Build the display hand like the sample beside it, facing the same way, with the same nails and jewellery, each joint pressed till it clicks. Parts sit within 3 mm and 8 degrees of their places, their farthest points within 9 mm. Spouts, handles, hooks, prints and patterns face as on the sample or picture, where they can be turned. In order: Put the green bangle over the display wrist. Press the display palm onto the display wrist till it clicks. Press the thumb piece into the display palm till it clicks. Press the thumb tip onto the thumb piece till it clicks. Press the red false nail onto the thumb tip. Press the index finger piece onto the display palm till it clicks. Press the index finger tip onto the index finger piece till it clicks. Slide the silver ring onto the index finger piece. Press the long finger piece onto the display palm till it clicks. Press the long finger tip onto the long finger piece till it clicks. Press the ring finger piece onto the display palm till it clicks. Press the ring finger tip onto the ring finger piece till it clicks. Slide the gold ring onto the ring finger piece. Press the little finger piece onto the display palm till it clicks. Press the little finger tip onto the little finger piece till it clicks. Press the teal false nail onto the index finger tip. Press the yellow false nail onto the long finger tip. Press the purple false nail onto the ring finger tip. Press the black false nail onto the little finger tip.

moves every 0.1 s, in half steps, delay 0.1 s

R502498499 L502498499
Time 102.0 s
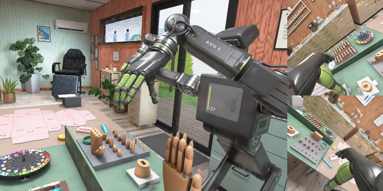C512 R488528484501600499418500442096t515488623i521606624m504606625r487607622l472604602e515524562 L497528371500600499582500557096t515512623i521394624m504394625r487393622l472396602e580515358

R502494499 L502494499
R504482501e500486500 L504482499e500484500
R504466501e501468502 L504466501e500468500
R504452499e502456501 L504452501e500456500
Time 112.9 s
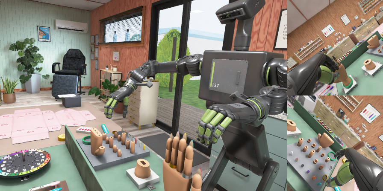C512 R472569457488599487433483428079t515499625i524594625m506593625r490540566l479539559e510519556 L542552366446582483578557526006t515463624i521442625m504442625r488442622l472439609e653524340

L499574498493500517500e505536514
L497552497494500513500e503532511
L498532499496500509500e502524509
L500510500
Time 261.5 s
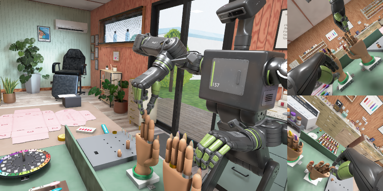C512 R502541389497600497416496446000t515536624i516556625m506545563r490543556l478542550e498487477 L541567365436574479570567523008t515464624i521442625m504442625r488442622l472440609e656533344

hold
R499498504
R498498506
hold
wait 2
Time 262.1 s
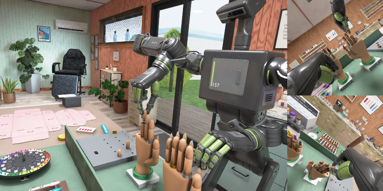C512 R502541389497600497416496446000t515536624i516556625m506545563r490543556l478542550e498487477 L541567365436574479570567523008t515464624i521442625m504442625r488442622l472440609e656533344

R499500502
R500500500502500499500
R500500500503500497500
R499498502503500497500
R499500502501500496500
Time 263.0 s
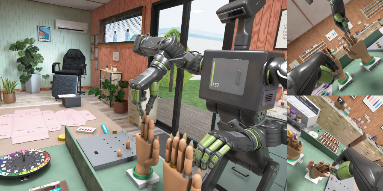C512 R502541388500600500416500446000t515536624i516556625m506545563r490543556l478542550e498488477 L541567365436574479570567523008t515464624i521442625m504442625r488442622l472440609e656533344

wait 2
R499498502
R500498500502502501500
R500500500502502499500
R501502502
R501506504
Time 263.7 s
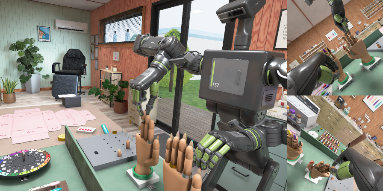C512 R502541388500600501416501446000t515536624i516556625m506545563r490543556l478542550e498488476 L541567365436574479570567523008t515464624i521442625m504442625r488442622l472440609e656533344

R499506504
Rt502511497i502490497
R499504502i502490496
R499504502t501511497
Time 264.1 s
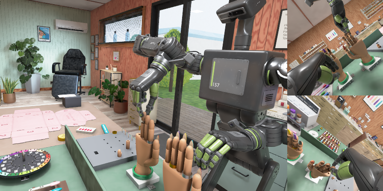C512 R502542388501600501416501446000t515536624i516556625m506545563r490543556l478542550e498488476 L542567365436574479570567523008t515464624i521442625m504442625r488442622l472440609e656533344

hold
hold
R500512506t501515495i502487495m500500501r500499500l501500501
R502520507t503525490i504477490r500499501
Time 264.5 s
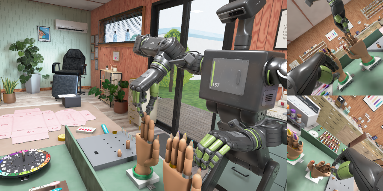C512 R502542388501600501416501446000t515536624i517555625m506545563r490543556l478542551e498488475 L542567365436574479570567523008t515464624i521442625m504442625r488442622l472440609e656533344

R500530508t504532485i506470484
R497536510i506470483
R497544512i506470483r500501499e498512499
R497550512m500500499e499512498
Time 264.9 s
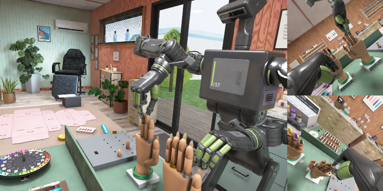C512 R503544388500600499416500446000t515537624i516555625m506545563r490543557l478542551e498490476 L542566365436574479570567523008t515464624i521442625m504442625r488442622l472440609e655533344

R497546510505500497500e497520497
Re497520497
hold
hold
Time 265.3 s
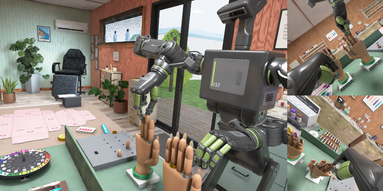C512 R502545388500600499416500446000t515539623i517557625m506545563r490543556l478542551e498490476 L542566365436574479570567523008t515464624i521442625m504442625r488442622l472440609e655533344

hold
R498520506t502515494i502483493
R499502502t500499500i500499500
R501498502t500498500i500502500
R503496505t500497500i500504500
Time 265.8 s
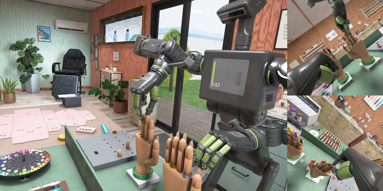C512 R502545388501600501416502446000t514538623i516557625m506545563r490543556l478542551e498489476 L542567365436574479570567523008t515464624i521442625m504442625r488442622l472440609e655533344

R503486505t501492500i500508499m500500502r500499502l500499501
R501474504t500490501i499509500m500497504r500498506l500500503
R501466502t500493501i499506500m500500505r500499504l500499504
R501468502t500498501i499501500m500500504r500497504
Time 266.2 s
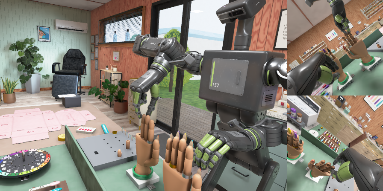C512 R502542388501600502416502446009t515530623i516565625m506544565r490542559l478541553e498488476 L541567365436574479570567523008t515464624i521442625m504442625r488442622l472440609e656533344

R501478502m500502505r500499504l501497504
Rm500500506r500499504l501498503
Ri500499500r500500502l501499503
Rm500499503r500500502
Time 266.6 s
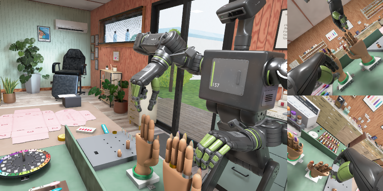C512 R503538388501600502416502446012t515528624i515566625m507544571r490540564l479539558e499486476 L541567365436574479570567523008t515464624i521442625m504442625r488442622l472440609e656533344

hold
Rt500496501i499506502
Rt500484502i499519502
Rt500470501i499529500
Rt501469499i501528498
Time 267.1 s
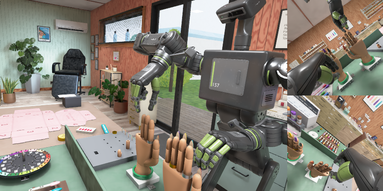C512 R502538388501600502416502446021t515522626i514574627m507543574r490540566l479539559e499486476 L541567365436574479570567523008t515464624i521442625m504442625r488442622l472440609e656533344

Rt500476496i501520496
hold
hold
Ri500502500
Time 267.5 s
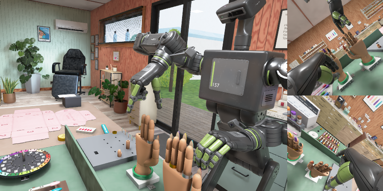C512 R502538388501600502416502446069t515490624i515604624m507543574r490540566l479539559e499486476 L541567365436574479570567523008t515464624i521442625m504442625r488442622l472440609e656533344

hold
R499496504t500510502i500490502
R498488506t501516500i500482499
R497480512498500499500t501516497i500484497
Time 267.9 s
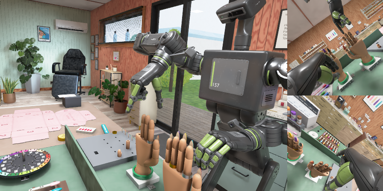C512 R502538388501600502416502446068t514490623i515603624m507543574r490540566l479539559e499486476 L541567365436574479570567523008t515464624i521442625m504442625r488442622l472440609e656533344

R491490525496498499500t500512492i500487487
R483508539494496498500t501512484i501488484e483502547
R476528558493494496500t501510486i502490488e476516568
R471540571491494494500t501511491i502491495
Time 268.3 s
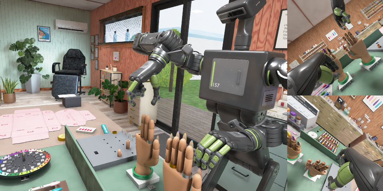C512 R500537393502600499417501445035t516511616i515580613m507543574r490540566l479539559e497486482 L542567364436574479570567523008t515464624i521442625m504442625r488442622l472440609e656533344

R467548578491492494500t499502499i500499499
R464550581491492494500t500509497i501492497m500500498r500500498l500501499
R464552581491492494500t500503499i500498500m499500500r499500500l500500501
R466552582489492493500t501503499m500500501r500500501l500500501e500538608
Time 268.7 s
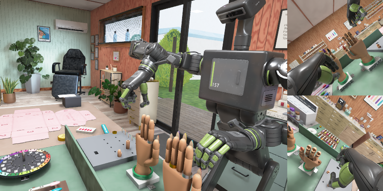C512 R493547408507600493420501440023t516520607i517572607m507543574r490540566l479539559e491494502 L541567365436574479570567523008t515464624i521442625m504442625r488442622l472440609e656533344

R466550582489492493500t500501500i500497500m500500501r500500501l501500500
R464550581491492494500t501508498i502490497m500500497r500500497l501500498
R464552581491492494500t500500501i500501500m500501500r500500499l501500500
R464552581491492494500t500498501m500500501r500500501l500500501
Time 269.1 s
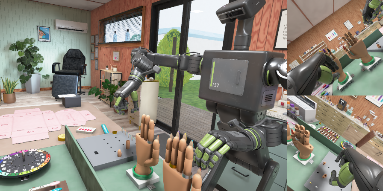C512 R485560427513598486424501435011t517527605i518564606m506543572r490540565l479539558e494504530 L541567365436574479570567523008t515464624i521442625m504442625r488442622l472440609e656533344

R464552581491492494500
R464550580491492494500t500498500
R464552581492492492500
R463550579492492492500
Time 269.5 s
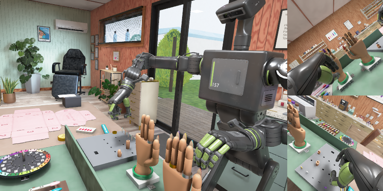C512 R478570442518596481428500431018t517524607i517570607m506543574r490540566l479539560e500508543 L541567365436574479570567523008t515464624i521442625m504442625r488442622l472440609e656533344

R467546572491494494500
R471542563493494496500
R480540544497496497500e509502513
R488538528499496498500
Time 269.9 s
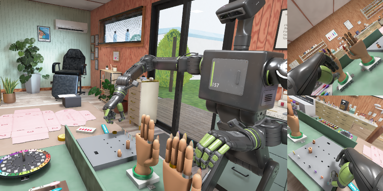C512 R471580457525594476431500427018t517523606i517570607m506543574r490540566l479539560e506511552 L541567365436574479570567523008t515464624i521442625m504442625r488442622l472440609e656533344

R497532512
R501524504
R502510501
hold
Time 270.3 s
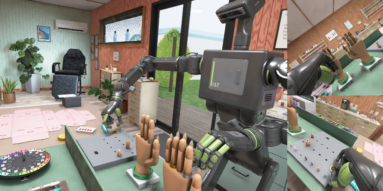C512 R469587461527593476433500426019t517523606i517570607m506543574r490540566l479539560e506512552 L541567365437574479570567523008t515464624i521442625m504442625r488442622l472440609e655533344

hold
hold
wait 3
R505496497
hold
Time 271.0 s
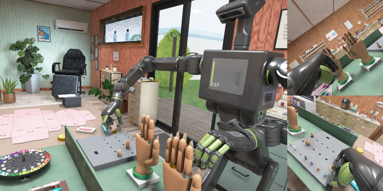C512 R469588461527593476433500426019t517523606i517570607m506543574r490540566l479539560e506512552 L541567365437574479570567523008t515464624i521442625m504442625r488442622l472440609e656533344

hold
hold
R502504501
R502512499
R504524499
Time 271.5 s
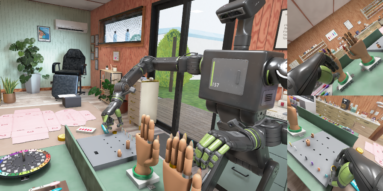C512 R469588460527593476433500426019t517523606i517570607m506543574r490540566l479539560e506512552 L541567365436574479570567523008t515464624i521442625m504442625r488442622l472440609e656533344

R504530499
R502524501
R502514501
R502506501
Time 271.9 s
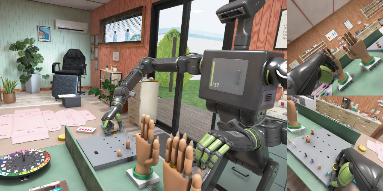C512 R470594460527593476433500426019t517523606i517570607m506543574r490540566l479539560e505514550 L541567365437574479570567523008t515464624i521442625m504442625r488442622l472440609e656533344

hold
hold
hold
Rt500504501i500496501
hold
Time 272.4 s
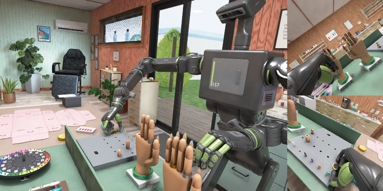C512 R470594460527593476433500426018t517523606i517570607m506543574r490540566l479539560e505514550 L541566365436574479570567523008t515464624i521442625m504442625r488442622l472440609e655533344

Ri501495500
Rt500503501i500500499
Ri500501500
Rt499498500i500499500
Rt499499500i501496500m500500499r500500499l500500499
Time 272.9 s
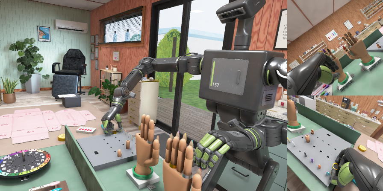C512 R470594460526593476433500426013t518528606i517567607m506543574r490540566l479539560e505514550 L541566365436574479570567523008t515464624i521442625m504442625r488442622l472440609e656533344

Rt499502499i501494498m500500497r500500497l500500497
Rt500505499i501494498l501500497
Rt500506499i501495498m500500497r500500497
R502496501i500495499m500500497r500500497l501501497
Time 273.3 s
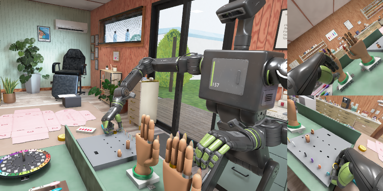C512 R470594460527593476433500426010t518528605i518562606m506543572r490540564l479539557e504514550 L541567365436574479570567523008t515464624i521442625m504442625r488442622l472440609e656533344

R502484501m500500497
R504462493t500505499i501493498m500500497r500500497l500500498
R511438482498502499500t499502499i501495498m500500497r500500497l500500498
R519430466498504499500t499501499i501496498m500500497
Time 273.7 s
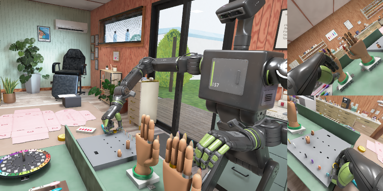C512 R470591459527593476433500426008t518530606i518563608m506543568r490540561l479540554e505513550 L541567365437574479571567523008t515464624i521442625m504442625r488442622l472440609e656533344

R528438449500506500500m500501498r500501499l500501499
R535442431500506500500m500501500r500502500e477480469
R537444421500508500500r500502500e473480460
R538444419500508500500t500502499
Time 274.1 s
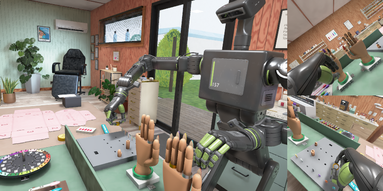C512 R475578449526593475430500429008t518530606i518562608m506544565r490541559l479540553e503510548 L541567365437574479570567523008t515464624i521442625m504442625r488442622l472440609e656533344

R540444418500508500500i501496498m500500499r500501499
R542444418499508498500i501495498
R540444418499508498500m500500498r499501498l500501499
R540446420500508500500
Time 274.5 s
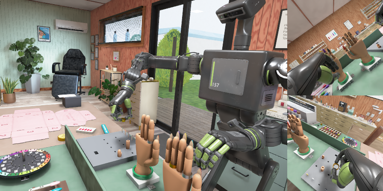C512 R483566431524593473425500433008t518530606i518563608m506544565r490542558l479541553e497507537 L541567365436574479570567523008t515464624i521442625m504442625r488442622l472440609e656533344

R540444420500510500500e476476419
R538444419500510500500t499502499r500500499e480470412
R538444419500508500500m500501499l500500499e486468413
R538444419498508499500
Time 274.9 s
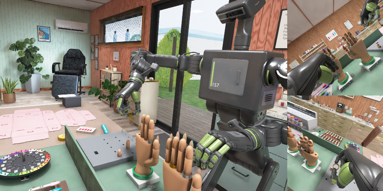C512 R491555414522593472421500439008t518530606i518562608m506544564r490543557l478542552e492503520 L541567365436574479570567523008t515464624i521442625m504442625r488442622l472440609e656533344

R540446420500508500500t500503498
R536446427500508500500
R531454438500506500500i500494497
R525472453500506500500
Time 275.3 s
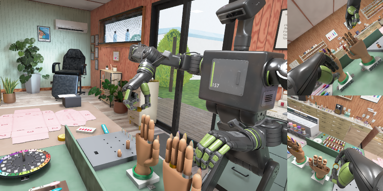C512 R499542395520593471417500444008t518531606i518563608m506545563r490543556l478542551e491495497 L541567365436574479570567523008t515464624i521442625m504442625r488442622l472440609e656533344

R517494467i501494497
R508510484498502501500
R503518497e500504492
R501514502
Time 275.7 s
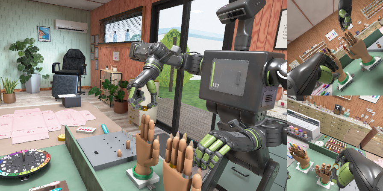C512 R503541388519593470416500446008t518531606i518563608m506545563r490543556l478542551e492495491 L541567364436574479570567523008t515464624i521442625m504442625r488442622l472440609e656533344

R501506502
hold
hold
hold
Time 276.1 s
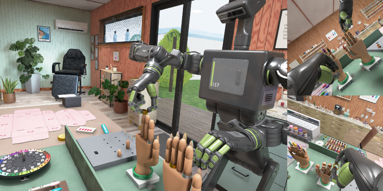C512 R503544388519593470416500446008t518531606i518563608m506545563r490543556l478542551e492495491 L541567365436574479570567523008t515464624i521442625m504442625r488442622l472440609e656533344

Rt500504498i501493497
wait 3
R501498504
R500498506
R498498506
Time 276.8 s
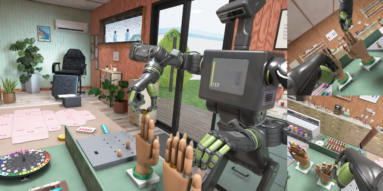C512 R503544388519593470416500446008t518531606i518562608m506545563r490543556l478542551e492496491 L541567365436574479570567523008t515464624i521442625m504442625r488442622l472440609e656533344

R499498504501500498500
hold
R501498502500500500500
hold
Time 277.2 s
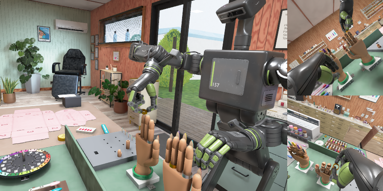C512 R502544388520593470416500446008t518531606i518562608m506545563r490543556l478542551e492496492 L541567365436574479570567523008t515464624i521442625m504442625r488442622l472440609e656533344

R501498502499500498500
R501500502494500492500
R501500502489500487500
R501500502486500482500
R501500502488500482500
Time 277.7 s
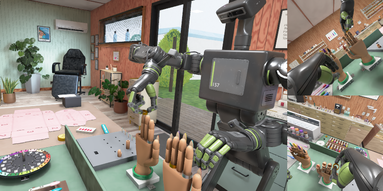C512 R503544388525591466416503446008t518531606i518562608m506545563r490543556l478542551e492498493 L541567365436574479570567523008t515464624i521442625m504442625r488442622l472440609e656533344

R501502502491500487500
R501508502
R501514502499500498500
R501518502
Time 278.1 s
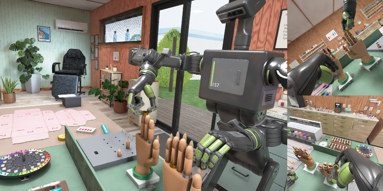C512 R503545388533586460416507446008t518531606i518562608m506545563r490543556l478542551e491501496 L541567365436574479570567523008t515464624i521442625m504442625r488442622l472440609e656533344

R501520502
R501524502
R501530502
R501538502e499518496
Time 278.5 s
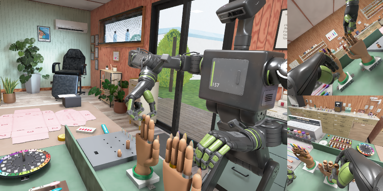C512 R503550388533586461416507446008t518531606i518562608m506545563r490543556l478542551e491504496 L541567365436574479570567523008t515464624i521442625m504442625r488442622l472440609e656533344

R501544502e501522498
R501546502e501524498
R501542502e501522496
R499532504
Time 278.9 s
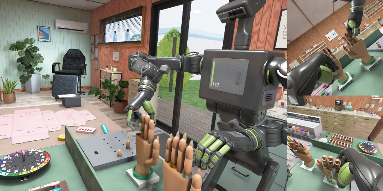C512 R503559387533586461416507445008t518531606i518562608m506545563r490543556l478542551e491509496 L541567364436574479570567523008t515464624i521442625m504442625r488442622l472440609e656533344

R499518504
hold
R501502504
hold
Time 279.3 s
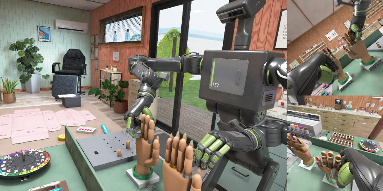C512 R503563387533586460416507446008t518531606i518562608m506545563r490543556l478542551e491511495 L542567365436574479570567523008t515464624i521442625m504442625r488442622l472440609e656533344

hold
R501500504t499502499i500497499
R501498502t499500500i500499500
Rt500497501i500502500
Rt500495502i500504500
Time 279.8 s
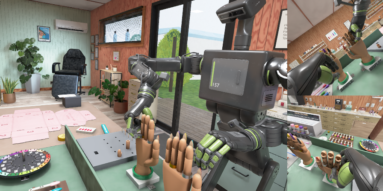C512 R503563387533586460416507446008t518531606i518562608m506545563r490543556l478542551e491511495 L541567365436574479570567523008t515464624i521442625m504442625r488442622l472440609e656533344

R501490502t499493501i499508500m500499503r500499502l500499501
R501478502m500499506r500498504l501497503
R499460502t499498499r500499503l501498505
R499448502m500500506r500499506l501499503
